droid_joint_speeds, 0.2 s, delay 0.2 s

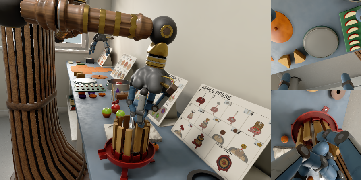R joints 84 85 -93 91 86 -93 -149, 557 -664 216, -10 0 -100, -92 39 9, 0, tips 0 34 121, 17 -2 180, -2 17 179, 18 0 148. L joints -49 -67 103 139 83 -115 138, 216 599 288, 0 0 -100, 71 -71 0, 195, tips 0 110 179, 110 0 179, 0 -110 179, -110 0 179. Torso joints 446. Base. Camera 495 -1229 479, 5 96 -28, 100 -2 9

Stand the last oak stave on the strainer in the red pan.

[0.00, 0.00, 0.00, 0.00, 0.00, 0.00, 0.00, 1.00, 0.000, 0.000, 0.000, 0.000, 0.000, 0.000, 0.000, 0.000, 0.000, 0.000, 0.000, 0.000, 0.00, 0.00, 0.00, 0.00, 0.00, 0.00, 0.00, 0.00, 0.000, 0.000, 0.000, 0.000, 0.000, 0.000, 0.000, 0.000, 0.000, 0.000, 0.000, 0.000, 0.000, 0.000, 0.000, 0.00]
